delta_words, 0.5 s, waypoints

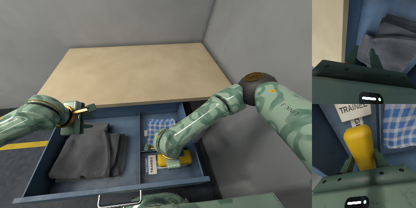R 79 560 136, 20 98 2, -9 0 100, 56. L -282 437 255, 2 91 42, 9 42 -90, 35. Base. Head -6 52. Camera 1281, 0 79 62, 100 0 0

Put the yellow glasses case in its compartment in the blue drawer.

R right 2 down 13 tipaway 0 close 6 L right 0 B500500500
